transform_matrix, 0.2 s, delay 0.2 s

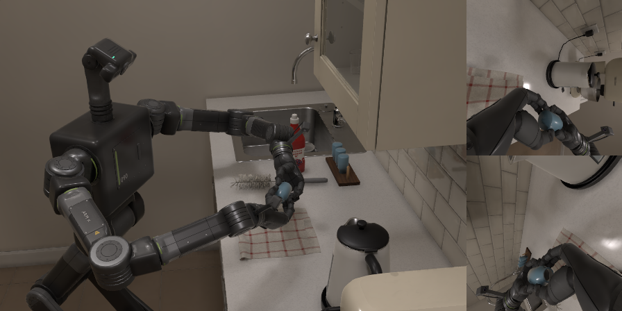R 543 18 1099, -14 98 15, 56 20 -80, 31, tips 15 23 124, 24 69 125, 6 68 126, -10 43 56, -22 42 51. L 543 52 1099, 0 -100 0, -64 0 77, 30, tips 15 -22 124, 24 -68 125, 6 -66 125, -10 -42 56, -22 -41 51. Base. Camera 953 -1222 1875, -36 82 -45, 92 38 -4
right matrix: 0.816 0.560 -0.141 0.543 0.030 0.204 0.979 0.018 0.577 -0.803 0.150 1.099; gripper: 0.031; thumb: 0.015 0.023 0.124; index: 0.024 0.069 0.125; middle: 0.006 0.068 0.126; ring: -0.010 0.043 0.056; little: -0.022 0.042 0.051
left matrix: 0.768 -0.640 0.005 0.543 0.003 -0.003 -1.000 0.052 0.640 0.768 0.000 1.099; gripper: 0.030; thumb: 0.015 -0.022 0.124; index: 0.024 -0.068 0.125; middle: 0.006 -0.066 0.125; ring: -0.010 -0.042 0.056; little: -0.022 -0.041 0.051
base: 0.000 0.000 0.000

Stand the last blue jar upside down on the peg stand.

right matrix: 0.816 0.560 -0.142 0.544 0.028 0.206 0.978 0.015 0.577 -0.802 0.152 1.100; gripper: 0.016; thumb: 0.016 0.039 0.120; index: 0.023 0.060 0.123; middle: 0.006 0.060 0.122; ring: -0.010 0.043 0.055; little: -0.021 0.041 0.051
left matrix: 0.769 -0.639 0.005 0.543 0.002 -0.005 -1.000 0.050 0.639 0.769 -0.003 1.099; gripper: 0.016; thumb: 0.016 -0.039 0.120; index: 0.023 -0.061 0.123; middle: 0.006 -0.057 0.122; little: -0.021 -0.041 0.051
base: 0.000 0.002 -0.010
